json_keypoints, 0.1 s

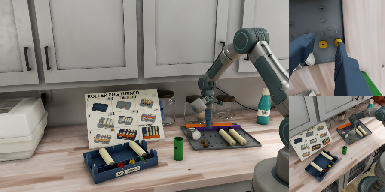R 570 -125 131, -14 0 -99, -64 76 9, 44. Base. Camera -284 816 648, 83 -50 -26, -52 -85 -2
{"arm": {"points": [586.0, -124.8, 249.7, 590.2, -149.0, 127.9, 549.1, -100.4, 133.6]}, "base": [0.0, 0.0, 0.000]}

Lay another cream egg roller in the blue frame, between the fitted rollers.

{"arm": {"points": [573.4, -180.5, 237.7, 569.0, -208.3, 116.8, 545.4, -149.0, 120.9]}, "base": [0.1, -0.1, 0.000]}
